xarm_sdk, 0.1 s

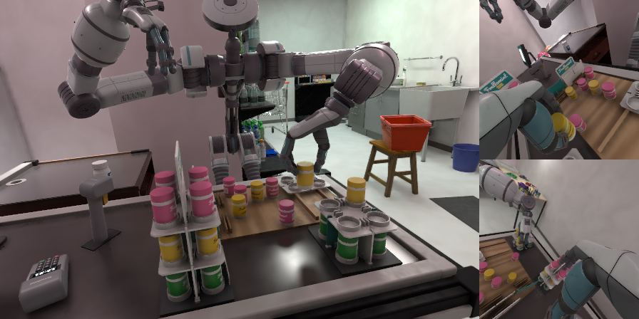R 599 -302 488, 0 0 -100, 91 41 0, 119, tips 21 -14 152, 30 130 154, 6 130 155. L 766 61 200, -1 -1 -100, 32 95 -1, 38, tips 22 -28 153, 30 -88 155, 5 -86 155. Camera 1427 -242 469, -93 17 -31, 20 98 -7
right.set_servo_cartesian([599.3, -301.7, 488.4, -179.9, 0.2, 114.3])
right.set_gripper_position(850)
right.move_thumb(21.3, -13.6, 151.9)
right.move_index(29.9, 129.6, 153.6)
right.move_middle(5.8, 130.3, 154.5)
left.set_servo_cartesian([765.5, 60.7, 200.3, -179.4, -0.2, 161.0])
left.set_gripper_position(273)
left.move_thumb(21.6, -28.2, 153.1)
left.move_index(30.2, -87.6, 154.8)
left.move_middle(5.2, -86.2, 154.8)

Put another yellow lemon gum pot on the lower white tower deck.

right.set_servo_cartesian([599.2, -301.8, 488.2, -179.9, 0.1, 114.3])
right.move_thumb(21.2, -13.5, 151.9)
right.move_index(30.0, 129.5, 153.6)
right.move_middle(5.7, 130.2, 154.5)
left.set_servo_cartesian([808.2, 92.1, 201.3, -179.8, -0.1, 154.5])
left.set_gripper_position(167)
left.move_thumb(21.9, -39.3, 151.1)
left.move_index(30.0, -80.4, 153.5)
left.move_middle(5.5, -81.3, 153.5)
